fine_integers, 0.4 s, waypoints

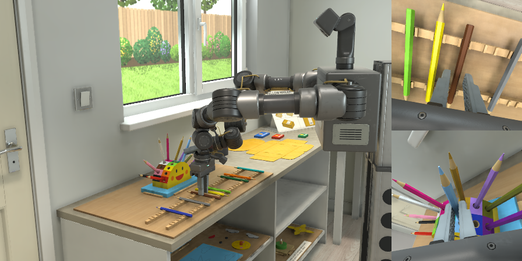R 670 -100 148, 95 10 -28, -7 -84 -54, 9. L 567 92 42, 0 0 -100, 38 92 0, 22. Base. Camera 284 1664 614, 19 -96 -20, -98 -19 -2
67033,-10031,14773,-21620,5462,-15630,863,56732,9237,4196,-6089,-30816,46,2163,0,0,0

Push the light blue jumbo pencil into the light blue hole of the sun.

67351,-9354,13733,-21643,5451,-15599,0,56772,9216,3082,-6104,-30814,46,2163,4,0,5
